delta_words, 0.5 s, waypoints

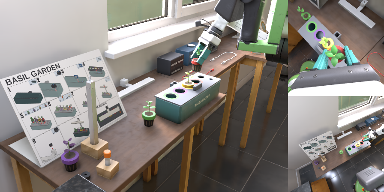R 249 406 1215, -49 86 -14, -27 0 96, 52. Base. Camera 604, 1 44 90, 100 -2 0

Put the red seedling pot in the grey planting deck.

R right 1 down 41 near 6 tipaway 0 close 10 B500500500
